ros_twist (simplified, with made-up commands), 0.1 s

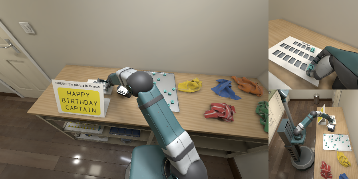R 577 486 44, -19 42 -89, 98 6 -19, 10, tips 15 29 124, 15 63 125, 7 45 63. Base. Camera 16 182 747, 63 7 -77, 12 -99 0

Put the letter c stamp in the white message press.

twist: {linear: {x: -0.002, y: -0.002, z: -0.016}, angular: {x: 0.00, y: 0.00, z: 0.00}}
gripper: {position: 0.000}
thumb: {thumb_x: 0.000, thumb_y: 0.000, thumb_z: 0.000}
index: {index_x: 0.000, index_y: 0.000, index_z: 0.000}
middle: {middle_x: 0.000, middle_y: 0.000, middle_z: 0.000}
cmd_vel: {linear: {x: 0.000, y: 0.000}, angular: {z: 0.00}}
